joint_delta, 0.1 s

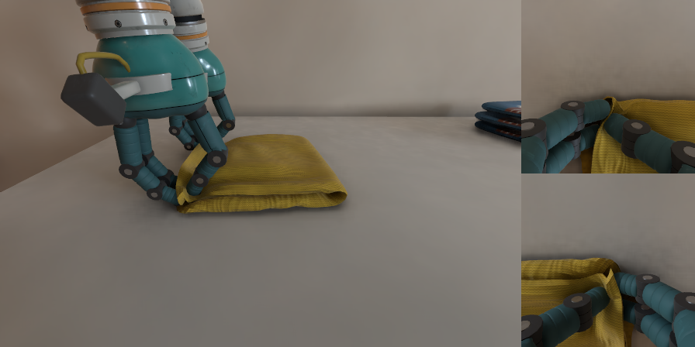R joints 131 22 -100 100 98 -68 10, 392 85 818, 9 -7 -99, -4 100 -7, 0, tips 0 -7 142, 12 10 145, -12 9 145. L joints 105 53 -80 105 -105 77 -10, 536 93 818, 23 -2 -97, 5 -100 3, 0, tips 0 6 142, 12 -7 144, -12 -10 145. Torso joints 395. Base. Head 0 29. Camera 187 0 947, 88 0 -48, 0 -100 0

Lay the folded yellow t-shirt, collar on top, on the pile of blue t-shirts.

R498501498502498502500500t500507498i500492497m500492497 L499497499498498498500501t500493497i500507499m500509497
